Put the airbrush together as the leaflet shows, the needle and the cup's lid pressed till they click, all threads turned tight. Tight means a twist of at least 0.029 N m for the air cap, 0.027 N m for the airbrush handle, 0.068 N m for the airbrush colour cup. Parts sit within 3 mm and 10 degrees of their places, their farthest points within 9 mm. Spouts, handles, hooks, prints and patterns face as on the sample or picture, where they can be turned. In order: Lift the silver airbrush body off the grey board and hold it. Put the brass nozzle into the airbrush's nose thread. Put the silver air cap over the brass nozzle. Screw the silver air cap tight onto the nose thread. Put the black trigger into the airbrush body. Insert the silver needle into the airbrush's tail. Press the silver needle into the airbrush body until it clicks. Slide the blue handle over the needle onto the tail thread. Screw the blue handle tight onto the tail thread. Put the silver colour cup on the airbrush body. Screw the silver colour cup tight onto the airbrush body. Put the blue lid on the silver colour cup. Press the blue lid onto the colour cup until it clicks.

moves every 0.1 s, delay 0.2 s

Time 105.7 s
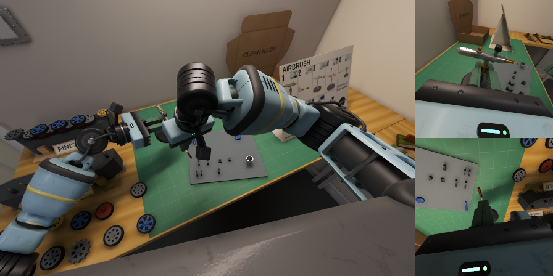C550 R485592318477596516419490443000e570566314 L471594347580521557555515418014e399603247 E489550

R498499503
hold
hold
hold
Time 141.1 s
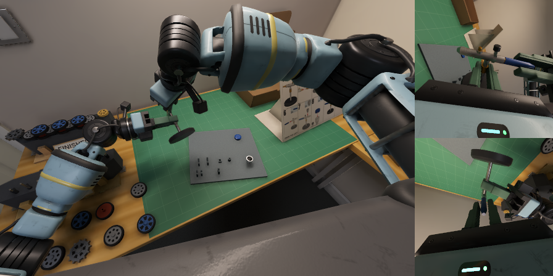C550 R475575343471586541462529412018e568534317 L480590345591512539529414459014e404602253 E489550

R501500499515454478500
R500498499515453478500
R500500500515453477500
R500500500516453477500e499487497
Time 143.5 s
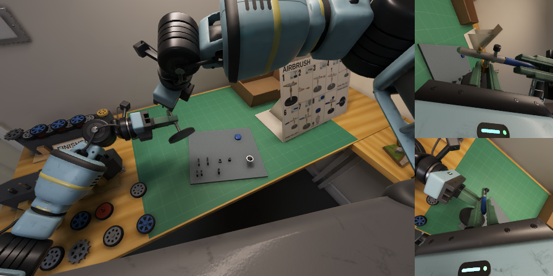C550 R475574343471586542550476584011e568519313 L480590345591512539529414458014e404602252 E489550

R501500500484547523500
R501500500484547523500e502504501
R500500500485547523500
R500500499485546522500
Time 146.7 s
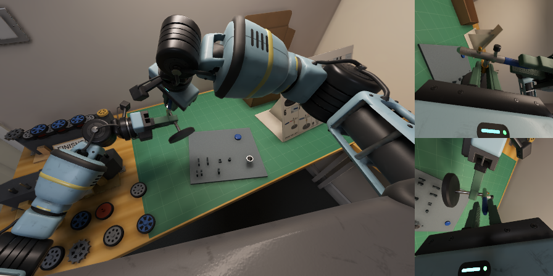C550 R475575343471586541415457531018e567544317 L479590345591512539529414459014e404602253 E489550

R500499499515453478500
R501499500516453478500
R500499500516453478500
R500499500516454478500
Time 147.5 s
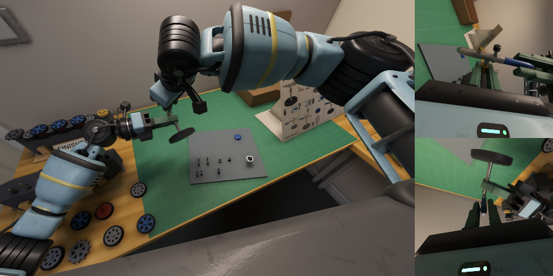C550 R475575343471586542453525416018e568534316 L480590345591512539529413459014e404602252 E489550

R500500499515453478500
R500500500516454478500e501489498
R500500500516454478500
R500499499515453478500
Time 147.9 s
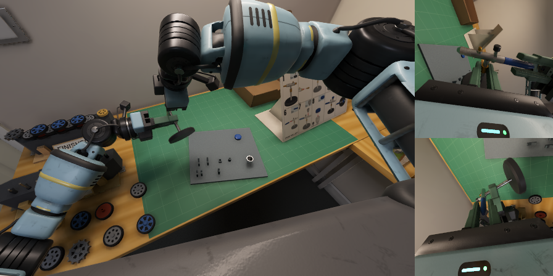C550 R475575343471586542538550422018e569528316 L480590345591512539529414459014e404602252 E489550

R501500499515453477500
R500499500516454478500
R500500499516453478500e499490498
R500500499515454478500
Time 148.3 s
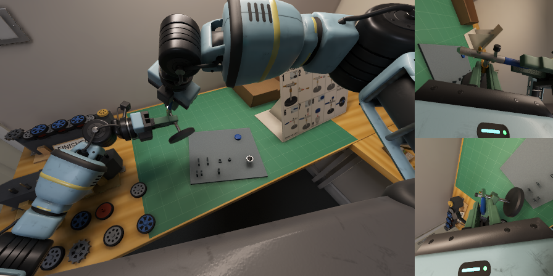C550 R475575343471586542590539482018e569525315 L480590345591512539529413459014e404602252 E489550

R500499500515454477500
R500498500516454478500
R500500500516453478500e500490497
R500500500516453477500
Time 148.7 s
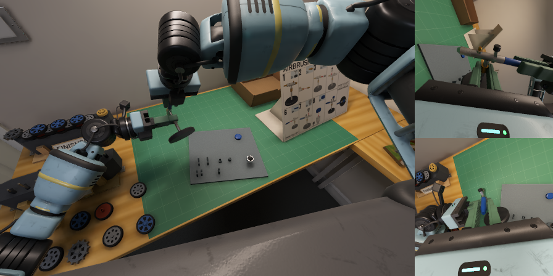C550 R475574343471586541585504552018e569520314 L480589345591512539529414459014e404602252 E489550

R500499499515454478500
R501502499513461481500
R500499500510470486500
R500499500506484492500
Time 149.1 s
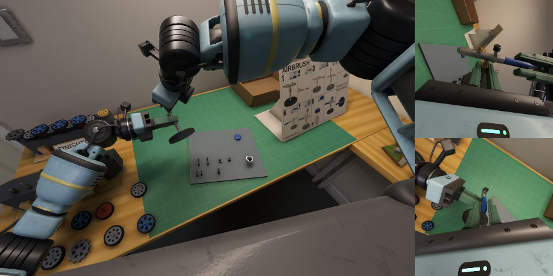C550 R475575343471586541537471588018e568519314 L480591345591512539529413459014e404602252 E489550

R500500500502495497500
R500500499
R500500499500500500500
R500499499499502501491
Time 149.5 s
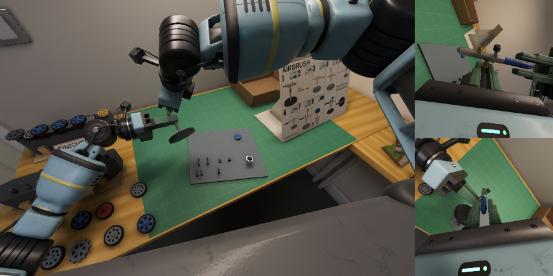C550 R475575343471586541515462591018e568518313 L480590345591512539529414459014e404602253 E489550

R500499500496512506500
R500500500492524511500
R500501500489535517500
R500500500486542520500
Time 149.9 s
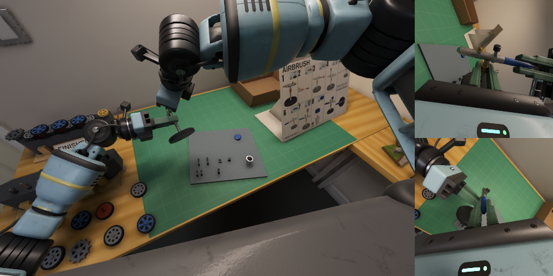C550 R475575343471586541535470589011e568519314 L480590345591512539529414459014e404602253 E489550

R501500500485545522500e501503501
R500500500485547522500
R500500499484547522500
R500500500485547523500
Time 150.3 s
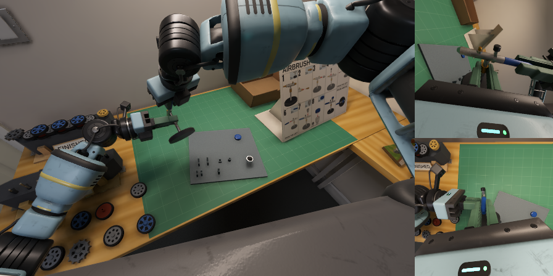C550 R475575343471586541587506549011e568520314 L480590345591512539529414459014e404602252 E489550

R501501500485547522500
R501501500484547522500
R500501500484547522500
R500501500485547522500
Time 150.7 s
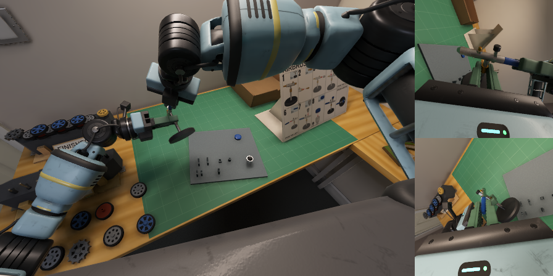C550 R475574343471586541588541476011e569524315 L480590345591512539529413459014e404602253 E489550

R500500500485546522500
R501501500485547522500
R501501500484547522500e500506501
R500501500484547522500
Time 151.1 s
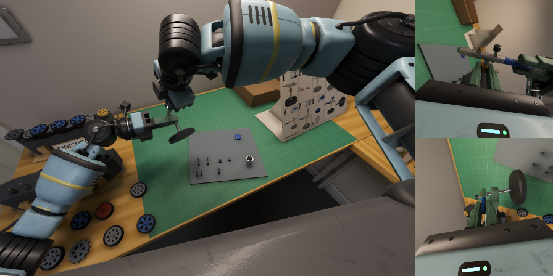C550 R475574343471586541533550420011e569529316 L480590345591512539529414459014e404602253 E489550

R500501499485546521500
R500501499485546521500
R501501499484547522500
R501501499484547522500
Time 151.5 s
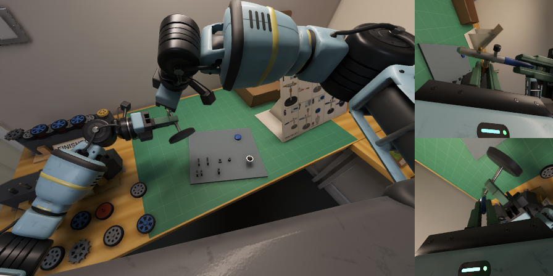C550 R475574343471586542456527414011e568533316 L480590345591512539529414459014e404602253 E489550

R501501499485546522500
R500501499485546522500
R500501499484546522500
R500501499484547522500e497511500
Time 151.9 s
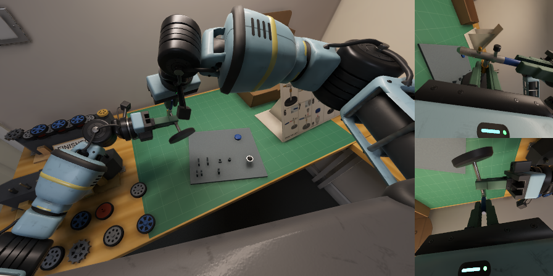C550 R475574343470586542408487463011e568539317 L480590345591512539529414459014e404602252 E489550

R500501499484547522500
R500501499484546522500
R500502499484546522500
R500501499484546522500
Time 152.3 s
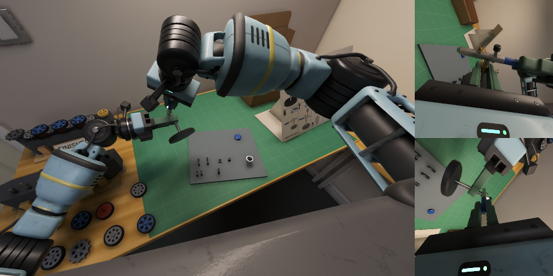C550 R475575344471586542418455535011e567545317 L480591345591512539529414459014e404602253 E489550

R500501499487538518500
R500501499491527513507
R500501499498505502500
R499500499506482491500e502490501
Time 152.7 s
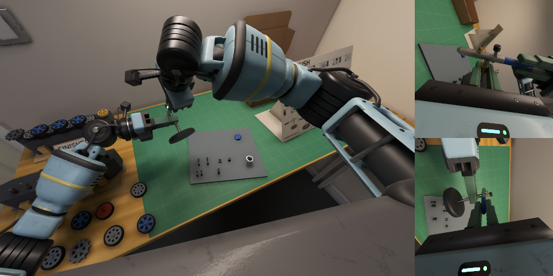C550 R475575344471586541466450580018e565551317 L479590345591512539529414459014e404602253 E489550

R499499500512465483500
R500499500514457479500
R500499499515454478500
R500499499515453478500
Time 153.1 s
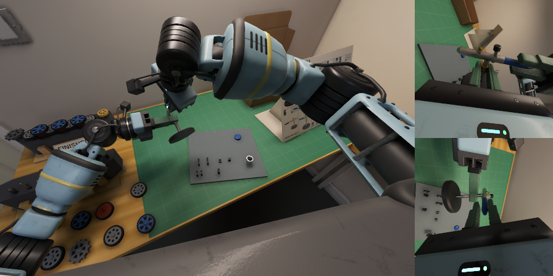C550 R475575344471586541426452548018e566546317 L480590345591512539529414459014e404602253 E489550

R500500499515453478500
R500500500516453478500
R501499500516453478500e503485500
R501499499515454478500
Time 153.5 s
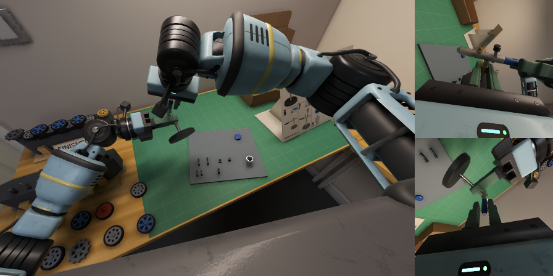C550 R475575343471586541405480475018e568540317 L480590345591512539529414459014e404602252 E489550

R500499499515454478500
R499499500516453477500
R500500500516453477500e501486498
R500500499515454479500
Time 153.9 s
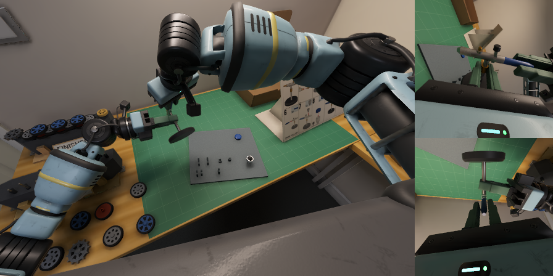C550 R475574343471586541445521419018e568534316 L480589345591512539529414459014e404602252 E489550

R500499499513461482500
R500501499510470485500
R500499500505484492500
hold
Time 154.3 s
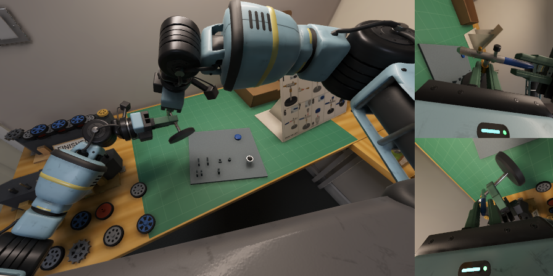C550 R475575343471586542507545411018e568530316 L480590345591512539529413459014e404602252 E489550

R501500500500499500500
hold
hold
R499499499497512505491
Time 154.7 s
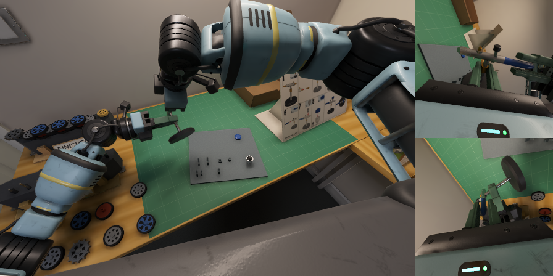C550 R475575343471586541512546412018e569530316 L480590345591512539529414459014e404602252 E489550

R499499499492524511500
R500500500489533516500
R501500500487540520500
R501500499486544521500e500508501
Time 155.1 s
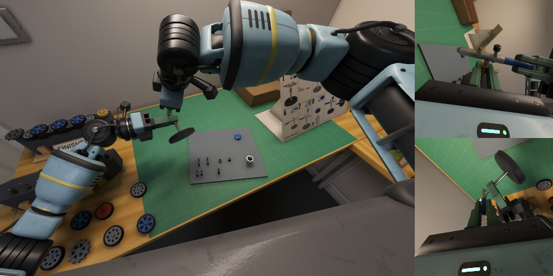C550 R475575343471586541478536409011e568532316 L480590345591512539529414459014e404602252 E489550

R500500499485545521500
R500500500485544521500
R500501500485544521500
R500500500486544521500
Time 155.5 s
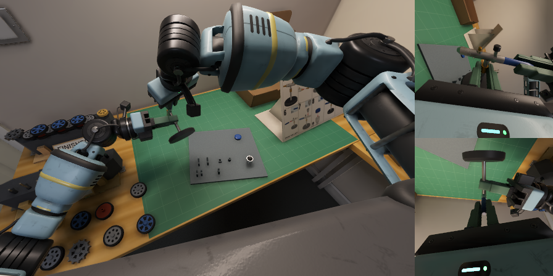C550 R475575343471586541419501441012e568536317 L480590345592512538529414459014e404602253 E489550

R500500500486545521500
R500500500485545521500e498510500
R501500500485544521500
R501500500486545521500
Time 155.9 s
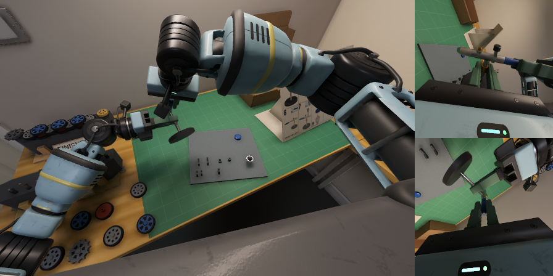C550 R475575343471586541406465506012e567542317 L480590345592512538528413459014e404602253 E489550

R501501500486544520500
R500500500488537517500
R500501500491529513500
R500500500495517507500
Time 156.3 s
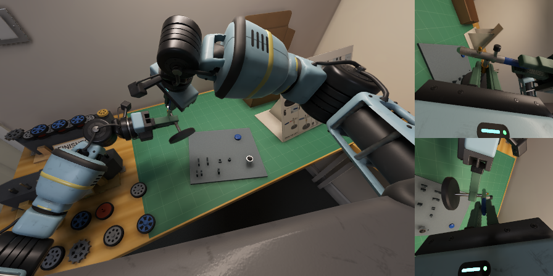C550 R475575343470586541438450560012e566546317 L480590345592512538529413459014e404602253 E489550

R501500499498507503500
hold
hold
R500501500499500500515
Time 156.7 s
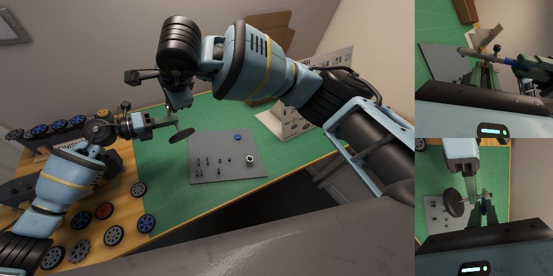C550 R475575343471586542457449574011e566549317 L480590345592513538529414459014e404602253 E489550

hold
hold
R500499499
hold
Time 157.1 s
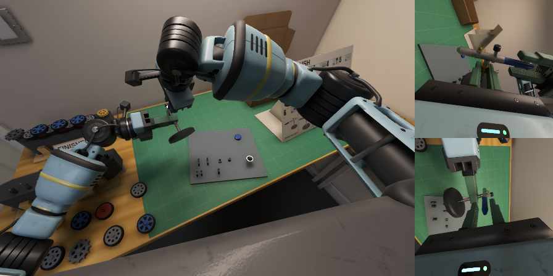C550 R475575343471586541457450575026e566549317 L479590345591512539529413459014e404602252 E489550

R501496498
R503492496501499499500
R509489493501496497500
R516488490501492495515 L500498499500500499500
R527496490501483491500 L500499499502500500500
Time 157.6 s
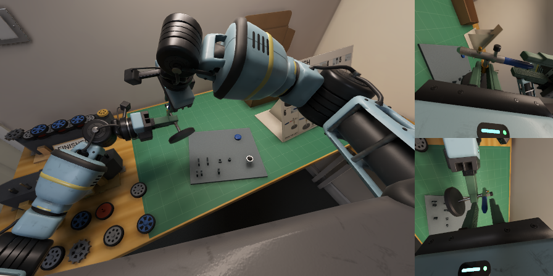C550 R476573342471586541455450574026e567547317 L480590345591512539529413459014e404602252 E489550

R536505491502474486500 L500500499504500502500
R541514492503468483500 L500500498507500504500
R542520492502465482500e538499494 L499500497510500506500
R542525492501464482500 L498502497511500507500
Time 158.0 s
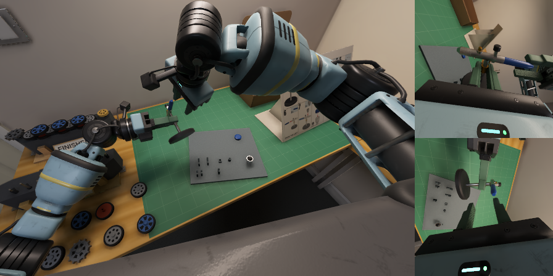C550 R487572339473589537432456559041e575546317 L479591345591512539530416456014e404602252 E489550

R541526493501463483500 L498502497512500508500
R540528493500462485500 L499502496513500508500
R539529493500462486500 L499501496513501507500
R538531493499462486500 L499502496512501507500
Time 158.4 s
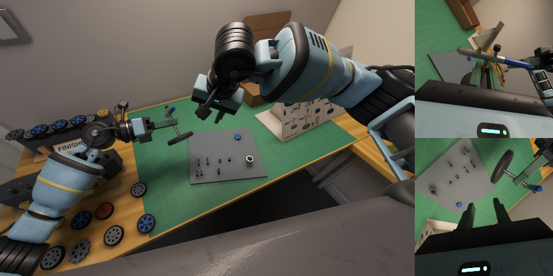C550 R507584336481595526402480505041e595548312 L479592344589516542541431440014e402602250 E489550

R536531494498461487500 L498501497512500508500
R535532494497461489500 L498502497513500508500
R535533494497460490500e523505487 L498502496513500508500
R533535494496460491500e520505488 L499501496513500508500
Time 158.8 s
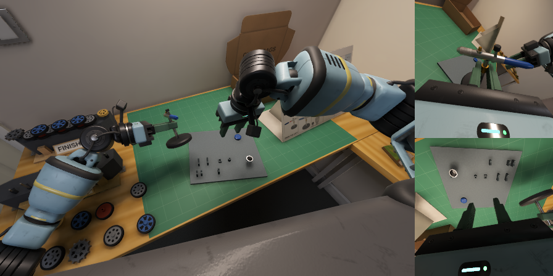C550 R522596333488598516410496456041e604551308 L478593342587519545548448429014e401603248 E489550

R530535495496462492500e515508490 L499501497513500508500
R525536496496465494500e510509492 L499502497513501508500
R519533497496469495500 L498501496513501508500
R511524498497479497500 L498500496513500508500
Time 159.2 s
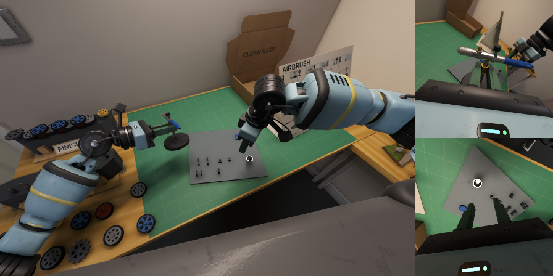C550 R536611331495600506451503413041e612554303 L478595341585521549553470421014e399603246 E489550

R505516499498489498500 L499502497511500507500
R501508500 L499500498509500505500
R500504500500499500500 L499499499506500503500
L500499499503500501500
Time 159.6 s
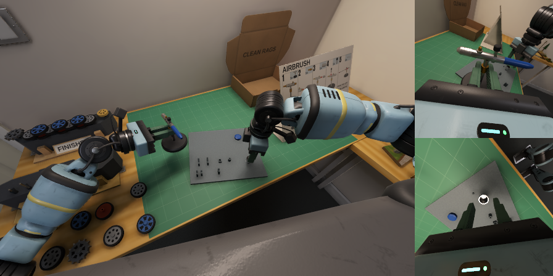C550 R542622330500600500482500402041e614557301 L477596340582521553555492417014e398604243 E489550

hold
hold
hold
hold
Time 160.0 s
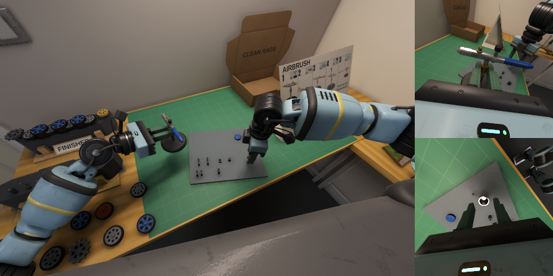C550 R542623330500600500483500401041e614558301 L477596339581521554555499417014e398604243 E489550

R500502499
R500504499
R501507499
R501509500
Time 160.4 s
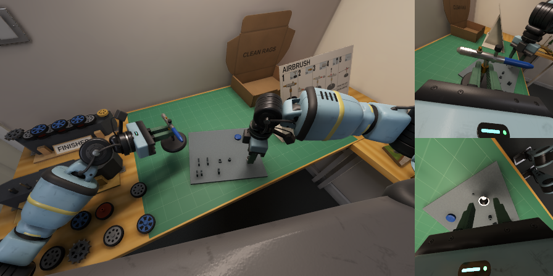C550 R542624330500600500483500401041e614558301 L477596339582521554555499417014e398604243 E489550

R501510500
R500509500 L500498499501500500500
R500506499
R500503499
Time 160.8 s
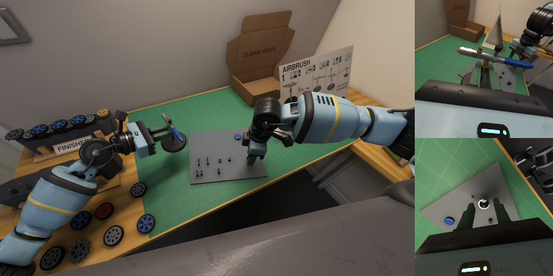C550 R542628330500600500483500401041e613560301 L477596339581521554555499417014e398604243 E489550

hold
hold
R500500500500500500480
hold
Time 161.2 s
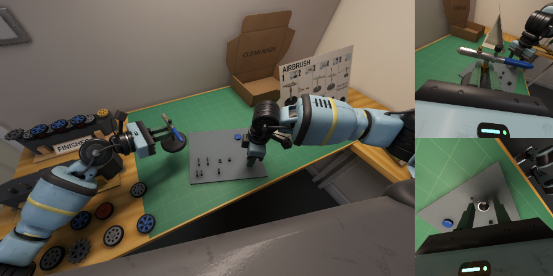C550 R542629330500600500483500401041e613560301 L477596339581521554555499417014e398604242 E489550

hold
hold
hold
hold
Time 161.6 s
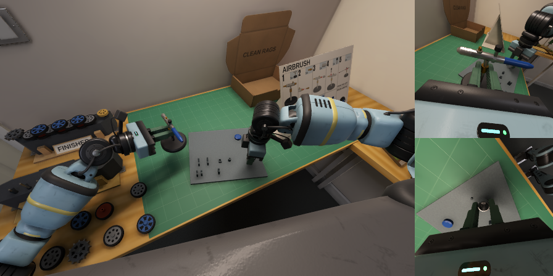C550 R542629330500600500483500401023e613560301 L477596339581521554555499417014e398604242 E489550

R500496500
R500490500500499500500
R499482500500497500500
R497475500500494500500
R491470501500485500500
R484466502500475500500
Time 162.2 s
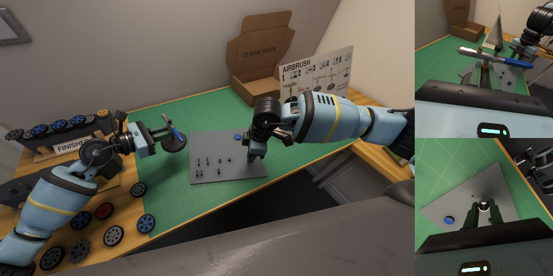C550 R542624330500600500486500401023e613557301 L477596339581521554555499417014e398604242 E489550

R477466503500467500500
R471466504500462500500e474482517
R467468504500460500500
R465469505500459500500
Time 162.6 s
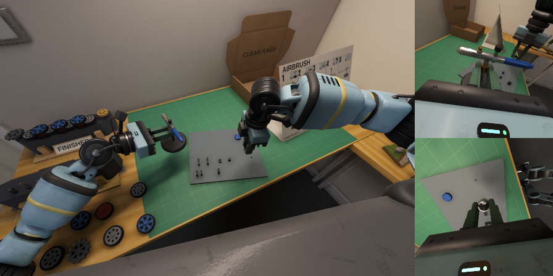C550 R534609331500600500527500404023e606551307 L477596339581521554555499417014e398604242 E489550

R464471506500459500500
R464473505500460500500
R463473505500461501500
R462474506500460501500
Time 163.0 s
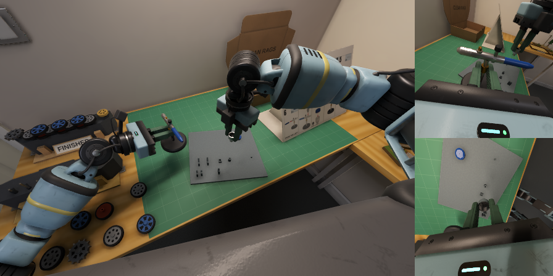C550 R518596333500600500578500437023e591545313 L477596339581521554555499417014e398604242 E489550

R462475505500460500500
R461476506501460500500
R460478506501460501500
R459480506500459501500
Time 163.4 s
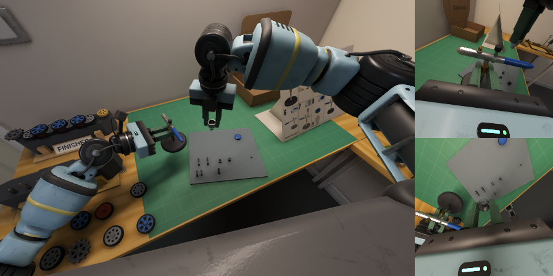C550 R501584336500600499600500493023e574539317 L477596339581521554555499417014e398604242 E489550

R459482506500459500500
R458485506501460500500
R462491505501464501500
R467497505501470501500
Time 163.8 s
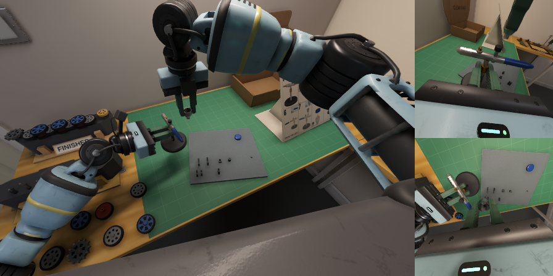C550 R485577338500600499589501546023e559535316 L477596339581521554555499417014e398604242 E489550

R478502504501480500500 L500498500
R489505502500489500500
R496504500
R500503500
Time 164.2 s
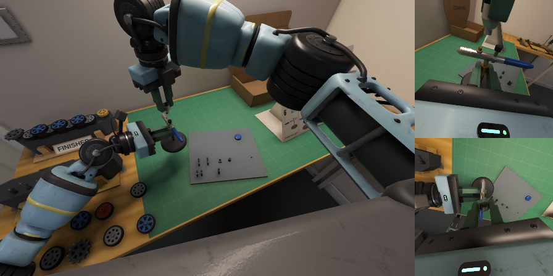C550 R471575340500600499559500581023e542534313 L477596339581521554555499417014e398604242 E489550

R500501500501500500500
hold
hold
hold
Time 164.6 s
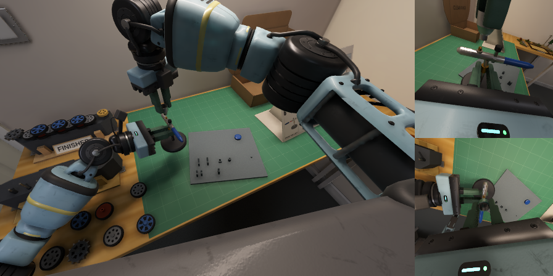C550 R470576340500600499557501582023e542534313 L477596339581521554555499417014e398604242 E489550

hold
R500502500
R500504500
R500506500
R500505500
